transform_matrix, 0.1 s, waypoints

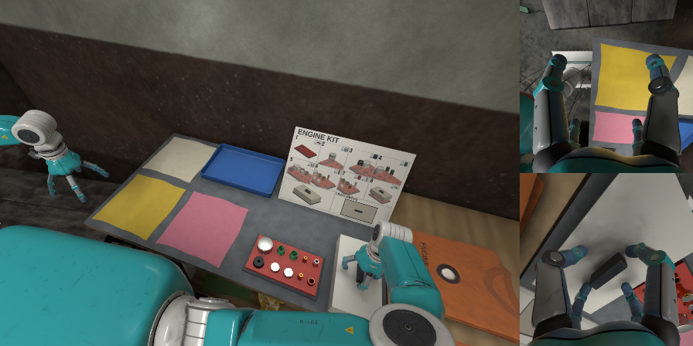R 311 -637 67, 0 0 -100, 13 99 0, 72, tips 0 -43 123, 43 0 123, 0 43 123, -43 0 123. L 343 268 203, 1 0 -100, 71 70 0, 126, tips 0 73 123, 73 0 123, 0 -73 123, -73 0 123. Base. Camera -24 -373 782, 68 12 -72, 20 -98 3
right matrix: -0.992 0.130 0.004 0.311 0.130 0.992 -0.003 -0.637 -0.004 -0.002 -1.000 0.067; gripper: 0.072; thumb: 0.000 -0.043 0.123; index: 0.043 0.000 0.123; middle: 0.000 0.043 0.123; ring: -0.043 0.000 0.123
left matrix: -0.703 0.712 0.005 0.343 0.712 0.703 -0.003 0.268 -0.006 0.001 -1.000 0.203; gripper: 0.126; thumb: 0.000 0.073 0.123; index: 0.073 0.000 0.123; middle: 0.000 -0.073 0.123; ring: -0.073 0.000 0.123
base: 0.000 0.000 0.000

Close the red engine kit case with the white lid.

right matrix: -0.993 0.118 0.005 0.311 0.118 0.993 -0.003 -0.637 -0.005 -0.002 -1.000 0.067
left matrix: -0.696 0.718 0.006 0.343 0.718 0.696 -0.003 0.268 -0.006 0.002 -1.000 0.203
